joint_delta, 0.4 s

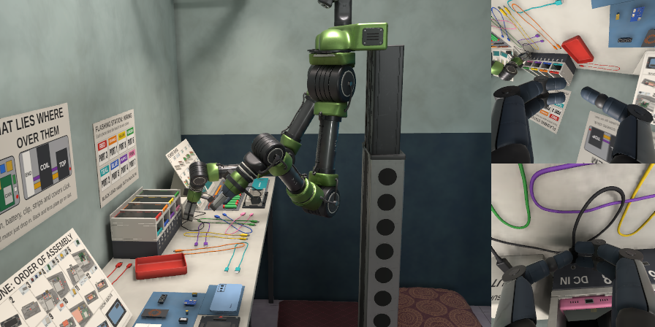R joints -16 24 65 -41 -84 -70, 657 -133 32, 27 5 -96, -9 100 3, 3, tips 0 -9 127, 12 11 131, -12 10 131. L joints 56 3 132 27 -95 -136, 424 452 291, 56 -46 -68, 40 88 -26, 20, tips 0 19 129, 12 -17 130, -12 -17 130. Torso joints 675. Base. Camera 180 1829 735, 11 -97 -23, -99 -11 -3

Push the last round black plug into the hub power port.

R504526459499515508497t500512492i500488493m500488493 L500500500500500500501t500499500i500500500m500500500 B500500500
